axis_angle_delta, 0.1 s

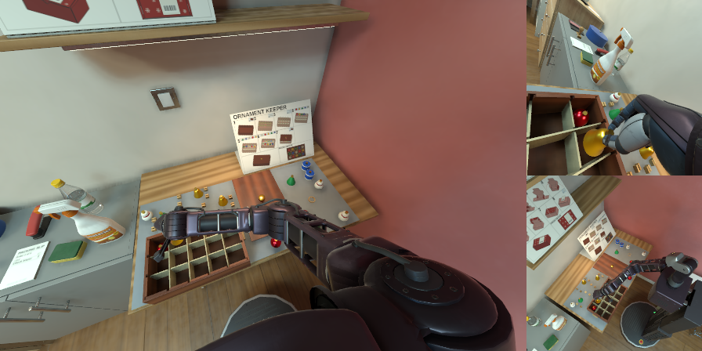R 444 184 125, 6 5 -100, 76 64 7, 1, tips 13 29 105, 13 49 106, 5 36 57, -9 34 51, -18 34 46. Base. Head -20 50. Camera 123 -27 704, 60 -22 -77, -34 -94 0

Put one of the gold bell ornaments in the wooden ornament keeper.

position: 0.1 0.0 -1.5; gripper: 0.0; thumb: 0.1 0.7 -0.1; index: 0.1 -0.7 -0.2; middle: 0.0 0.0 0.0; ring: 0.0 0.0 0.0; little: 0.0 0.0 0.0
base: 0.0 0.0 0.0
